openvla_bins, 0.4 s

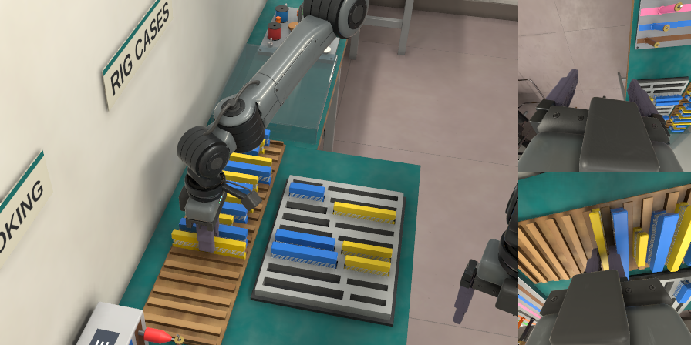R -93 125 1260, -1 76 65, 22 -63 74, 18. L 314 200 887, -1 76 65, -88 -31 36, 94. Base. Camera 953, 1 -76 -65

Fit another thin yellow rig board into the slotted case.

128 128 128 128 128 128 0 128 128 128 128 128 128 255 128 128 128
